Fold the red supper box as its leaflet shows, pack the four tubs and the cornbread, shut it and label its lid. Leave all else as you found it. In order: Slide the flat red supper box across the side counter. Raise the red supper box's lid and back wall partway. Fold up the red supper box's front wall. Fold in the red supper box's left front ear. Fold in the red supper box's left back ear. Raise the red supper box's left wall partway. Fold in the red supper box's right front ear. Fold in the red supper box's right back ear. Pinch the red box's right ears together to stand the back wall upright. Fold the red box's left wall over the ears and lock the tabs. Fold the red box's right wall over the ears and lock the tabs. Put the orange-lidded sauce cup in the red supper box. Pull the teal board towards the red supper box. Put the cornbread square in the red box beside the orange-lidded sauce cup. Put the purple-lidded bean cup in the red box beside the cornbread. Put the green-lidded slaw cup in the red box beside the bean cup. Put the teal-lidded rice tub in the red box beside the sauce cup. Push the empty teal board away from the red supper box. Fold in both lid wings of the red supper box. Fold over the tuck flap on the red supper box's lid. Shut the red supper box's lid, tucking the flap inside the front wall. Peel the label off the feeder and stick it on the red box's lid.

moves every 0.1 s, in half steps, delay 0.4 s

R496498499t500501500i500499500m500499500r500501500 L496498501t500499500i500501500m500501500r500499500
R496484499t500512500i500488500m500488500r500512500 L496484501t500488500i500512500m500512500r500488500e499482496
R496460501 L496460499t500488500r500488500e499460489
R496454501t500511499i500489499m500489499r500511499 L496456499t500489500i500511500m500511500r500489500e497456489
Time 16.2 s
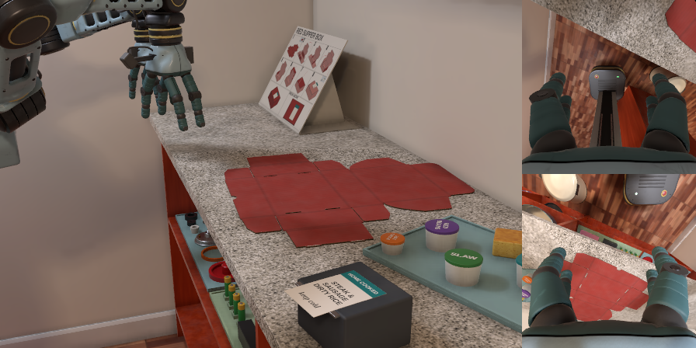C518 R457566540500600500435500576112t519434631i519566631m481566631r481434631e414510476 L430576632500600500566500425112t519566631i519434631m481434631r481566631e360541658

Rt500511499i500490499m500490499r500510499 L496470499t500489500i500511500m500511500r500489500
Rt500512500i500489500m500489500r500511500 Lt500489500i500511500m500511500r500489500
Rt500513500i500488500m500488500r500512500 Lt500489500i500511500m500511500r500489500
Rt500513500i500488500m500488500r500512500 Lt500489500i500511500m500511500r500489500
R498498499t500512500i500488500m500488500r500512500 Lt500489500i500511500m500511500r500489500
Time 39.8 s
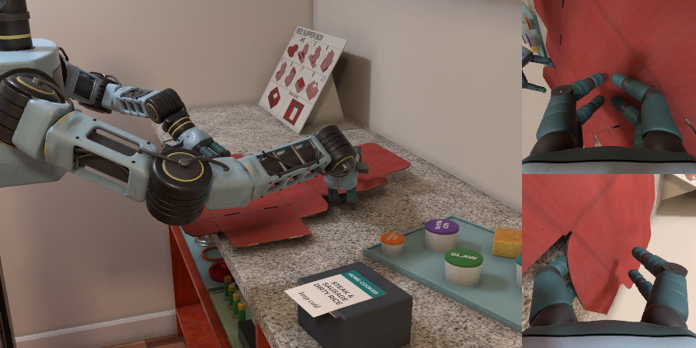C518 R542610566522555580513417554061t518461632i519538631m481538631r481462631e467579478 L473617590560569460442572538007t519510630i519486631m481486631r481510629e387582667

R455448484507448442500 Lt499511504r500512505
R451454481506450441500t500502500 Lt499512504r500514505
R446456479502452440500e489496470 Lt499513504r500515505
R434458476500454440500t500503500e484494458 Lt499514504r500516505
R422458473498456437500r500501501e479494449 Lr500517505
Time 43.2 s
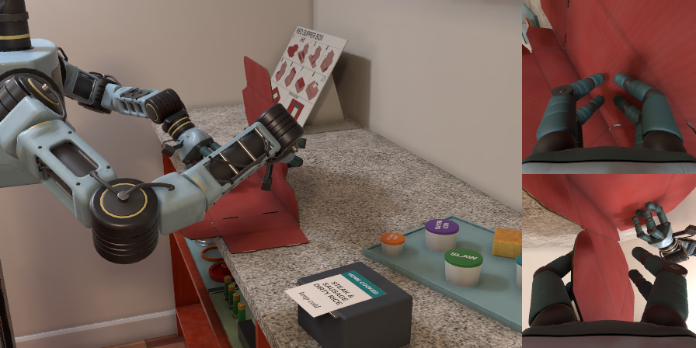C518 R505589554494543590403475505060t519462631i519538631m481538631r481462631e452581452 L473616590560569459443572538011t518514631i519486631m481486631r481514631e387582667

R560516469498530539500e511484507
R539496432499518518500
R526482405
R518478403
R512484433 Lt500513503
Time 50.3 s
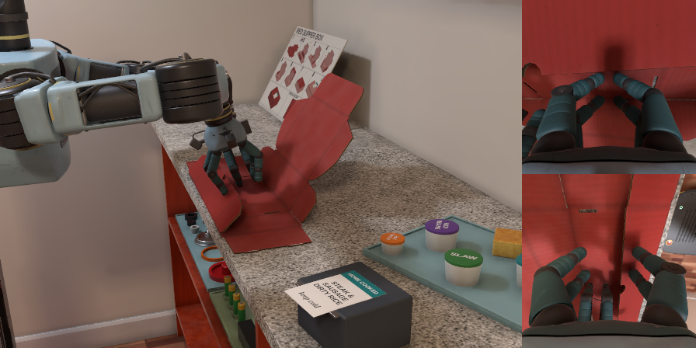C518 R485608565525597507407526474060t519463631i519539632m481538631r481463631e473544486 L487616593532594491490512599010t518513631i519486631m481486631r481514631e418572654

R500500500t500505500i500492499r500505500
R483488495501500496500i500494500m500494500
R459476489502500494500t500505500m500495500r500505500
R442476484501500498500t500505500i500499500m500499500r500505500e496480484 Lt502511503
R434486482499500502500t500505500i500501500m500501500r500505500e496484491
R436502485497500512500t500505500r500505500 Lt502512503
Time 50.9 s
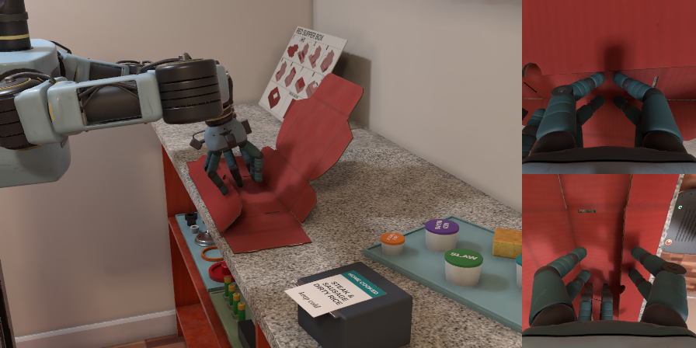C518 R485608565524597507407525474057t519464631i519537631m481537631r481464631e473544486 L487616593532594491490512599010t519513631i519486631m481486631r481514631e418572654

R440514486493500517500t500505500r500505500
R442518486492500521500t500505500r500505500
R445520487492500521500t500505500r500505500 L496512501t502512504
R461514491t500505500r500505500 L495480505
R480506497498500508500t500505500r500505500 L493442511
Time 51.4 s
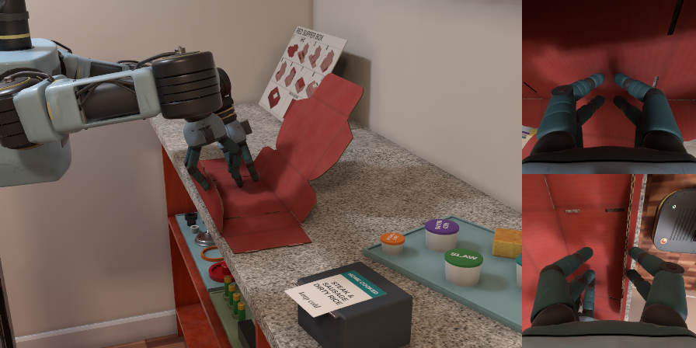C518 R474604562524597507407525474047t519472631i519535631m481535631r481471631e472541484 L487616593532594491490512599011t519513631i519486631m481486631r481514631e418572654

Rt500505500r500505500 L487410519496502499500
Rt500505500r500505500 L472400526492506500500t499494498
Rt500505500r500505500 L441416540484512500500t498490497
Rt500505500r500505500 L414438557475516501500t498491497
Rt500505500r500505500 L393462573468520504500
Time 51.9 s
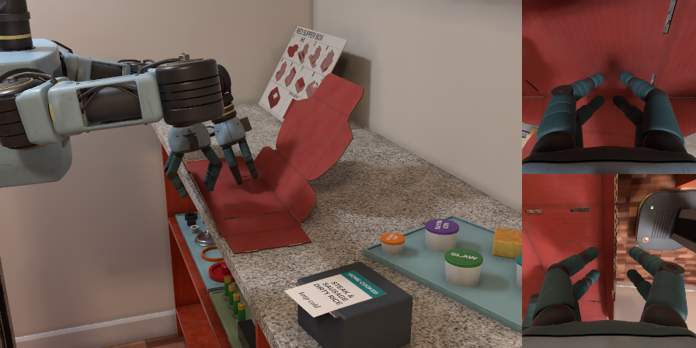C518 R464608560512599503404513474039t519480631i519535631m481536631r481478631e473543484 L487613594531595491490513599021t520523634i519486631m481486631r481514631e418570654

Rt500505500r500505500 L386476577464524505500
Rt500505500r500505500 L382484576461524506500t500499500
Rt500505500r500505500 L381492571464524505500
Rt500505500r500505500 L388514554470520504500
Rr500505500 L398540532478516504500
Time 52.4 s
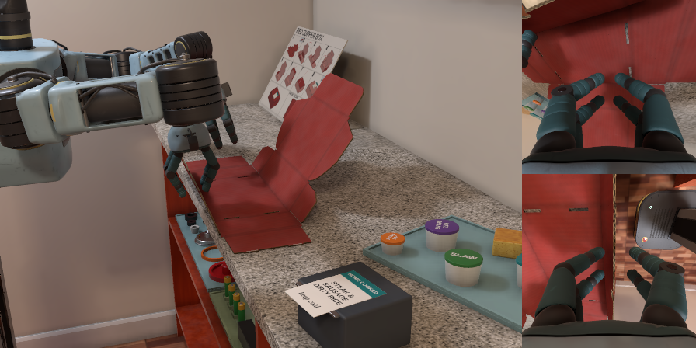C518 R464608560511599503404512474031t519488631i519535631m481536631r481486631e473543484 L473596604530592475498526596012t519515631i519486631m481486631r481514631e403566667

Rt500502499i500495500m500495500r500504499 L414566510487510503500
R502500499t500510494i500480496m500480496r500516491 L431574496
R510500501t500501500i500495500m500495500r500502500 L455556490
R520500503i500496501m500495501 L479526494499500502500
R526500505i500498501m500497501
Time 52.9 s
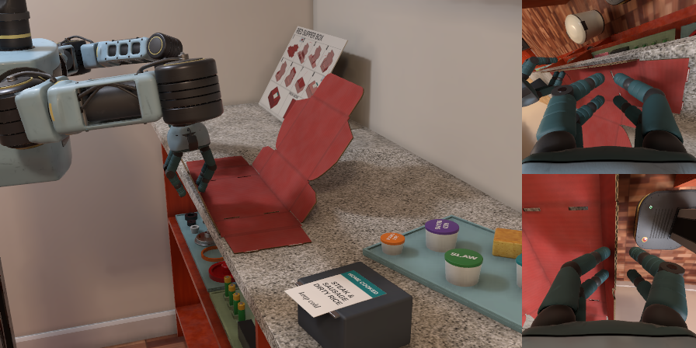C518 R464608560512599503404512473024t519495631i519535631m481536631r481493631e473543484 L448597617522583449512549586011t519514631i519486631m481486631r481514631e366557675

R528500505
R520498503i500495500m500499500 L499500498
R508498500i500495500m500501500
Ri500495500m500502500
Ri500495500
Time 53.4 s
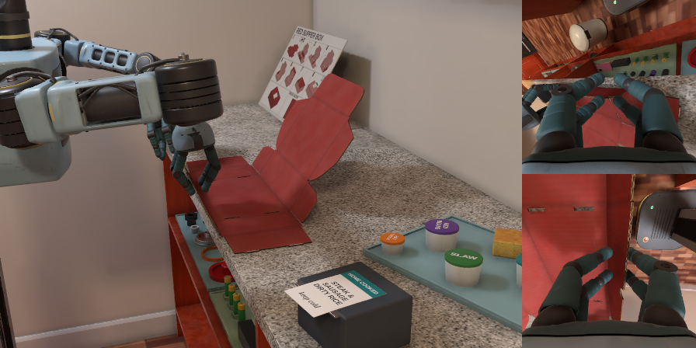C518 R467608561511599503404512473012t519497631i519525631m481525631r481497630e473544484 L439607617521582446514552584011t519514631i519486631m481486631r481514631e357552674

Ri500495500
Ri500495500
Ri500495500
Ri500495500
R499500496t500504498i500493497m500492498r500506497 L499500496
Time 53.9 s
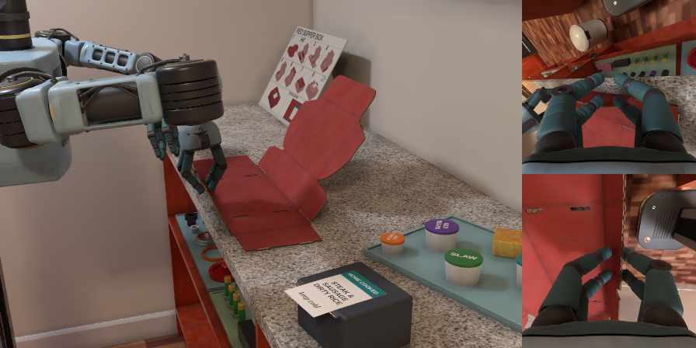C518 R469607562512599503404512473006t519496631i519519631m481525631r481496631e473544485 L439607617520582446513552584011t519514631i519486631m481486631r481514631e357552674

Rt500514492i500478489m500476491r500521487
Rt500523485i500466478m500464482r500532476
Rt500523484i500462473m500467481r500532474
Rr500529476
hold
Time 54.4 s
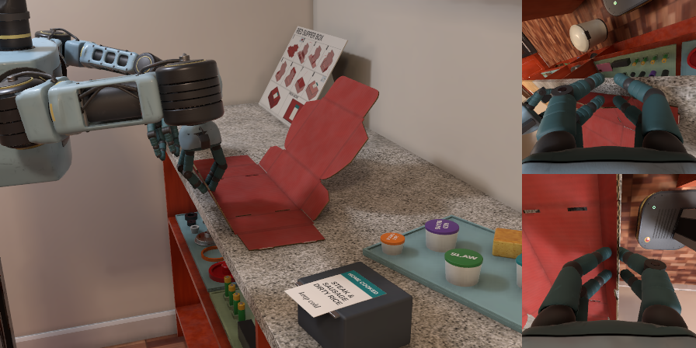C518 R469607562512599503404512474001t519496631i519513631m481524631r481497631e473544484 L439607617520582446513552584011t519514631i519486631m481486631r481514631e357552674

L502508486500498500500
L506526464500494500500
L515538454500492500500
L524538465500490500500
L538526490
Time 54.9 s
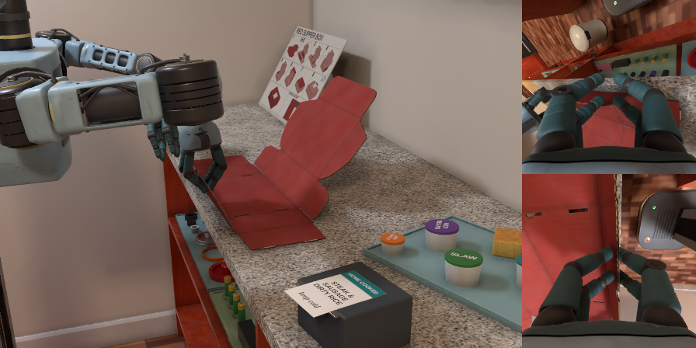C518 R469608561512599503404512474000t519500629i519512630m481515629r481502628e473544484 L439607617520582446513552584011t519514631i519486631m481486631r481514631e358552674

L550512516500494500500
L560500525499494504500e550528499
L566490516497490512500
R499500498 L569484498496486515500
R499500498t499520486m500472482r500532474 L570480480493484517500m500501500
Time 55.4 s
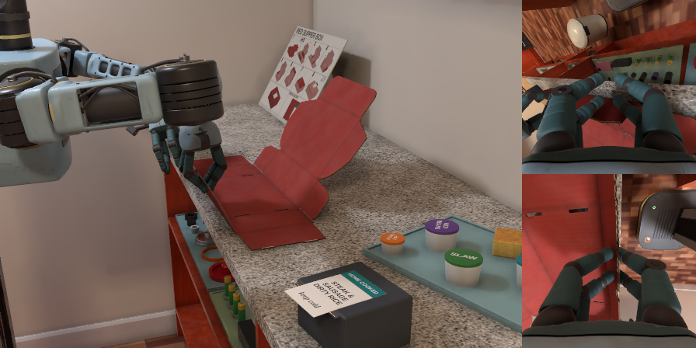C518 R469608561512599503404512474000t519500629i519512630m481515629r481502628e473544484 L444614611522582447509553585011t519514631i519486631m481486631r481514631e364559675

L565480466493486517500
L562480457496486515500
L552484448496486515500
L540490438496486514500
L519500431497490512500i500496501
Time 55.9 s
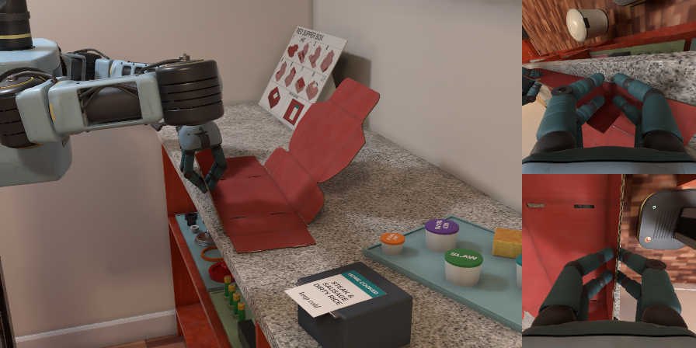C518 R469608561512599503404512475000t519500629i519512631m481512628r481499629e473544484 L458612613519582446497555583011t519514631i519486631m481486631r481514631e378567674

L497510427498492508500i500494502
Ri500462472r500530475 L485510440499496504500
L487506463i500495502
hold
Li500499500
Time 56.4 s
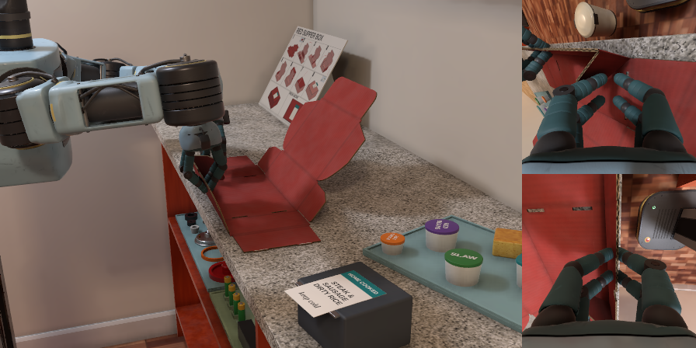C518 R469608561512599503404512474000t519500629i519512630m481514628r481501629e473544484 L469610601514582445482557580008t519514631i519490630m481487631r481514631e395572669

hold
hold
L504494530501502498500t500512500i500486500m500487500r500512500
Rt500521486r500530476 L507488560501502496500t500524500i500471499m500476500r500524500
L493490581503508488500i500469498m500478500r500522500
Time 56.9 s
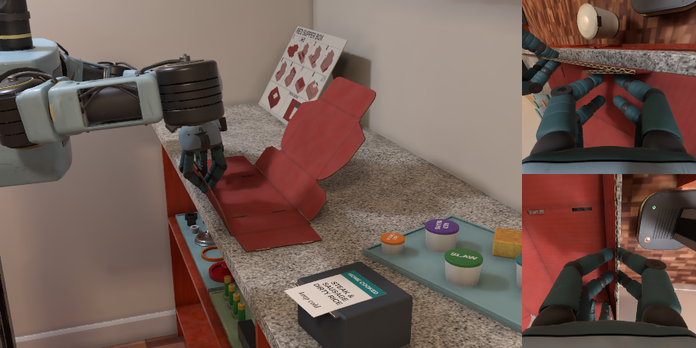C518 R469608561512599503404512473000t518500629i519512630m481514628r481501629e473544484 L468611593514582444480557579012t519514631i519485631m481487631r481514631e397574667

L472498581505512483500i500475497
L455504575505516474500i500484497e413468530
L454500568501516467500i500492498m500497500e403460528
L484486568492518454500i500498499
L518468571484518444500i500504501
